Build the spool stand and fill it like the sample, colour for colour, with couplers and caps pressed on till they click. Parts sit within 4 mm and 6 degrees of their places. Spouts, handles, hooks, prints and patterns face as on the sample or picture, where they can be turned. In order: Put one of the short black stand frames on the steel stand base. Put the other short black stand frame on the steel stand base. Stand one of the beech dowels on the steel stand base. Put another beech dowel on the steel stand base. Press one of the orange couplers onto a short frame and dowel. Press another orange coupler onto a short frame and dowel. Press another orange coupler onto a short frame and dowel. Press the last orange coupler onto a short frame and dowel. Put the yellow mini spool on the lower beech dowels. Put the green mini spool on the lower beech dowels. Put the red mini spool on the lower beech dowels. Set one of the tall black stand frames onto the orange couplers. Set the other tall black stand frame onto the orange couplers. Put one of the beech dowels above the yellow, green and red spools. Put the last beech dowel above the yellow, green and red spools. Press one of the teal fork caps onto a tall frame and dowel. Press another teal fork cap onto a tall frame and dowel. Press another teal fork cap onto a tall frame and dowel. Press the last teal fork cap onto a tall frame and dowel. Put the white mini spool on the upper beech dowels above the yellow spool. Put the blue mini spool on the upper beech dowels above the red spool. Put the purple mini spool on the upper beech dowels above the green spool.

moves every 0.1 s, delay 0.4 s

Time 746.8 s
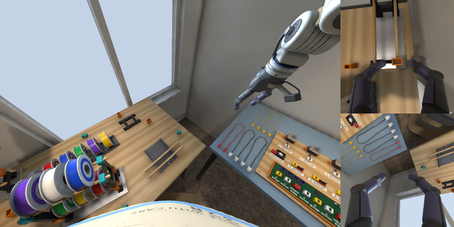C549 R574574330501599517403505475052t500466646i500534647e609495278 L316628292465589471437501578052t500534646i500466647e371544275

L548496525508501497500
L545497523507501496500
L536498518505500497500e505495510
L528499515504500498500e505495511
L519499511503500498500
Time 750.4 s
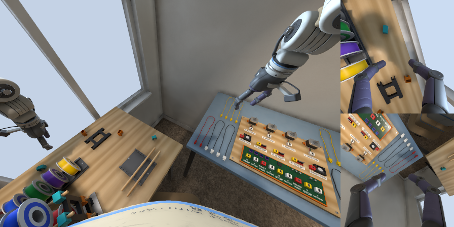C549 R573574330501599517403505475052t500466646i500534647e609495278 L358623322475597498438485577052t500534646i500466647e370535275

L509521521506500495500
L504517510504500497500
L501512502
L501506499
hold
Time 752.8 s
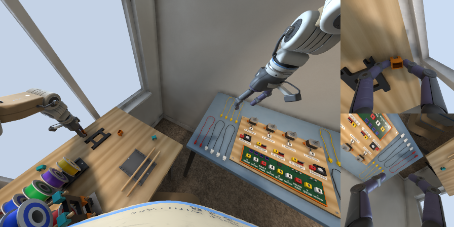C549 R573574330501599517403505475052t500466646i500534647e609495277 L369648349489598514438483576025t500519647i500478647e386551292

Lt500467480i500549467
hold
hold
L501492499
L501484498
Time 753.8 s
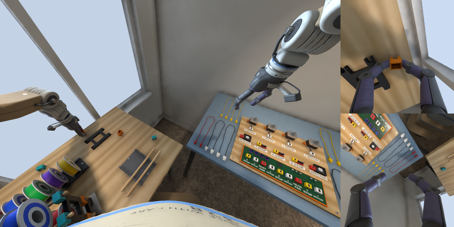C549 R573574330501599517403505475052t500466646i500534647e609495277 L369645348489598514438482576020t500515645i500479646e385549291

L495469475500500501500
L495479483
L495487491
L497493495
hold
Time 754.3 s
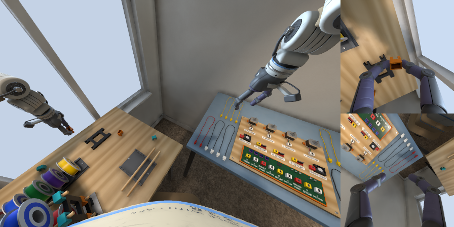C549 R573574330501599517403505475052t500466646i500534647e609495278 L368624338487598516439480576020t500515645i500479646e371536277

Lt500469482i500550466
hold
hold
B496502501
B489506504
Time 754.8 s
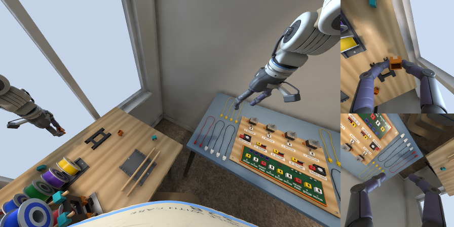C549 R573574330501599517403505475052t500466646i500534647e609495278 L365618333486598516439479576020t500515645i500479646e368534272

B482510507
B475515509
B468519511
B461522514
B456525516
B452527518
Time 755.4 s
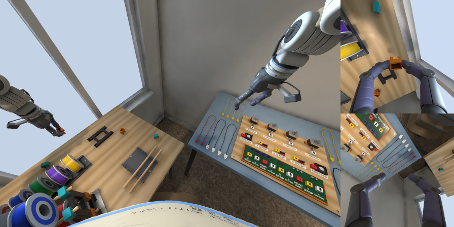C549 R573574329501599517403505475052t500466646i500534647e608495276 L365618332486598515439480576020t500515645i500479646e367534270

B447529519
B444531520
B444531521
B442532521
B443532521
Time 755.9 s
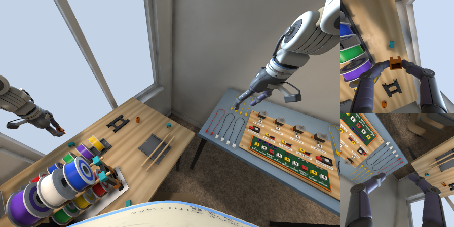C549 R573574330501599517403505475052t500466646i500534647e609495277 L365618333486598515439479576020t500515645i500479646e368534271

B444532521
B445531520
B449529518
B453526517
B457524516
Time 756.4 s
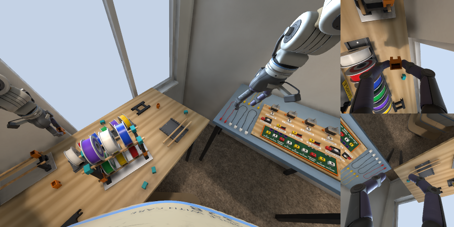C549 R573574330501599517403505475052t500466646i500534647e609495278 L365618333487598516439479576020t500515645i500479646e369534272

B463521514
B471516510
B477513508
B484509506
B492505503
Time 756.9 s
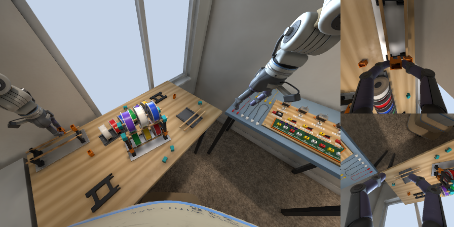C549 R574574330501599517403505475052t500466646i500534647e609495278 L366618333486598515439479576020t500515645i500479646e369534272

hold
hold
hold
hold
hold
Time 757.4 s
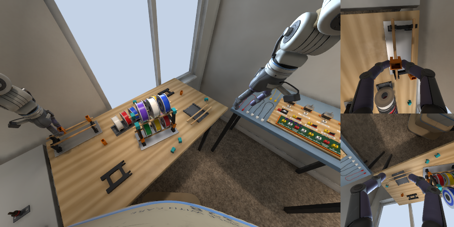C548 R574574331501599517403505475052t500466646i500534647e609496279 L366618334487598516439479576020t500515645i500479646e369534273

hold
hold
Lt500470483i500550465
hold
hold
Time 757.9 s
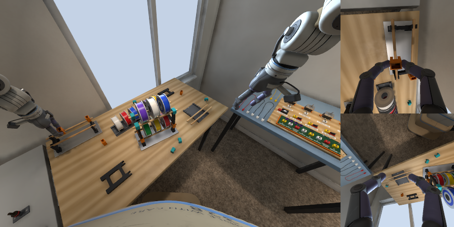C549 R573574330501599517403505475052t500466646i500534647e609495278 L365618333486598515439480576020t500515645i500479646e368534272

L495498499
L488498499
L478499500
L468500500500500499500
L458502501499500499500
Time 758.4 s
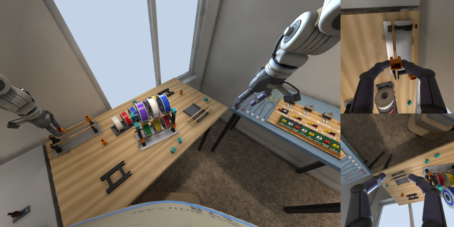C549 R573574330501599517403505475052t500466646i500534647e609495278 L365618333486598515439480576020t500515645i500479646e368534272

L455505502
L462511501500499500500
L474515500500499500500
L486515499
L496511499
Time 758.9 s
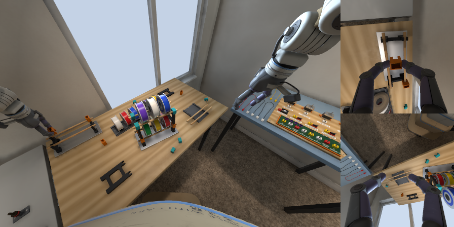C549 R573574330501599517403505475052t500466646i500534647e609495278 L348619334488598514438482576020t500515645i500479646e371536276

L501505499
hold
hold
L501501498500499501500
L500503499500497501500
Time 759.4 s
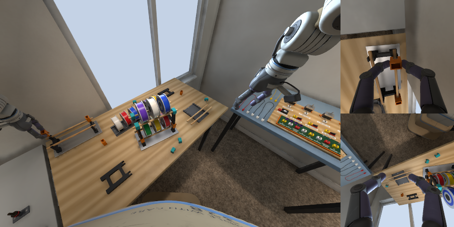C549 R573574330501599517403505475052t500466646i500534647e609495277 L338627335489598514438482576020t500515645i500479646e375541282

hold
hold
hold
L502498498
hold
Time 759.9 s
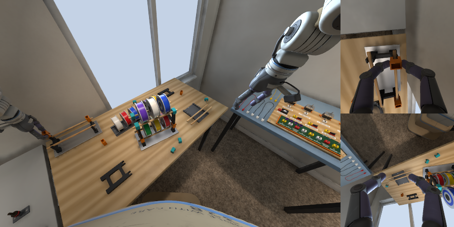C549 R573574330501599517403505475052t500466646i500534647e609495278 L337629335488598513436482575020t500515645i500479646e376542282

L503499498
hold
L502498497
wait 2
L501498498
L501499498501500500500
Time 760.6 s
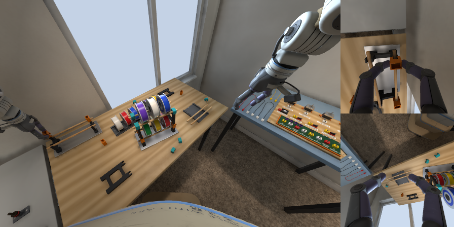C549 R573574330501599517403505475052t500466646i500534647e609495278 L337629335487598513436482574020t500515645i500479646e375542282

L501501498501500499500
L501502497
L501502498
L501502499
L502503499
L502503498
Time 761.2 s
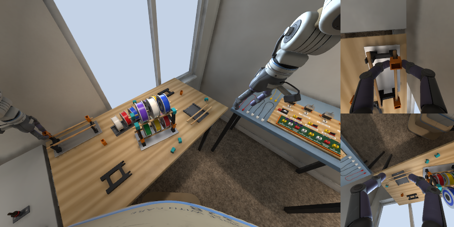C549 R573574330501599517403505475052t500466646i500534647e609495278 L337630335488598514436482574020t500515645i500479646e375543282

L502503498
L502503498
L502504498
hold
hold
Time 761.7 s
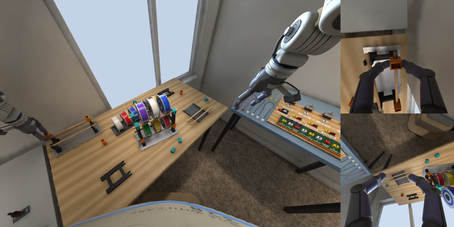C549 R573574330501599517403505475052t500466646i500534647e609495278 L337632335488598514436482574020t500515645i500479646e376545283

L502503497
L502506497
L502506496
L502506496
Lt500467482i500546468
